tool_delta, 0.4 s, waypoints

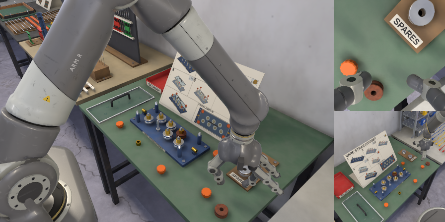R 176 645 505, 0 100 0, 99 0 -17, 49, tips 0 -37 176, 30 124 157, 0 35 178, -30 124 157. Base. Camera 725, -2 60 80, 100 4 0

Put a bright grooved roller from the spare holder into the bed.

R586541503500500507501t500500500i500500500m500500500r500500499 B500500500
